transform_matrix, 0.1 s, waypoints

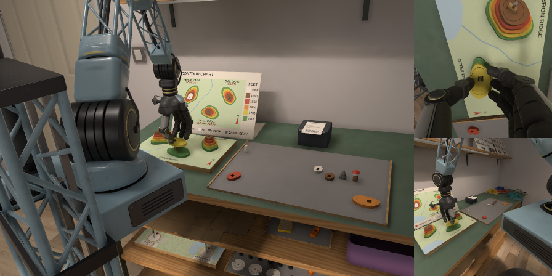R 520 384 99, 0 0 -100, 99 15 0, 33, tips 0 -30 176, 30 16 178, 0 26 179, -30 24 178. Base. Camera -219 -661 661, 59 69 -42, 73 -68 -9
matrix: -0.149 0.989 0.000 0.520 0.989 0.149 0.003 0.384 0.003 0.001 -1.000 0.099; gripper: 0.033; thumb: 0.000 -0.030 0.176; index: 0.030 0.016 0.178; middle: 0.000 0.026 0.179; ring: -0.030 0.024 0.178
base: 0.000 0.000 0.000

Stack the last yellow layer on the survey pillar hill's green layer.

matrix: -0.135 0.991 0.002 0.520 0.991 0.135 0.003 0.384 0.003 0.002 -1.000 0.079; gripper: 0.019; thumb: 0.000 -0.022 0.174; index: 0.030 0.013 0.177; middle: 0.000 0.022 0.177; ring: -0.030 0.021 0.177
